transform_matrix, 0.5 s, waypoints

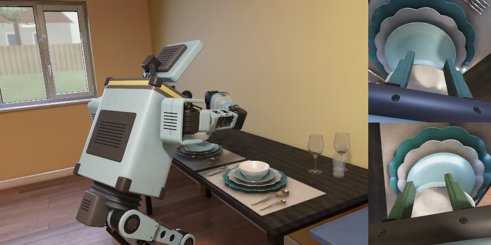R 573 0 147, 1 12 -99, -100 0 -1, 47. L 572 147 146, 0 -11 -99, 100 0 0, 46. Base. Camera -804 -998 566, 74 64 -21, 65 -76 -7
right matrix: -0.002 -1.000 0.010 0.573 -0.993 0.004 0.116 0.000 -0.116 -0.010 -0.993 0.147; gripper: 0.047
left matrix: 0.000 1.000 0.003 0.572 0.994 0.001 -0.106 0.147 -0.106 0.003 -0.994 0.146; gripper: 0.046
base: 0.000 0.000 0.000

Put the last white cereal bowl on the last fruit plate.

right matrix: 0.013 -1.000 0.008 0.572 -0.989 -0.011 0.146 0.009 -0.146 -0.010 -0.989 0.147; gripper: 0.046
left matrix: 0.009 1.000 0.001 0.572 0.991 -0.008 -0.134 0.136 -0.134 0.002 -0.991 0.147
base: -0.017 0.000 0.016
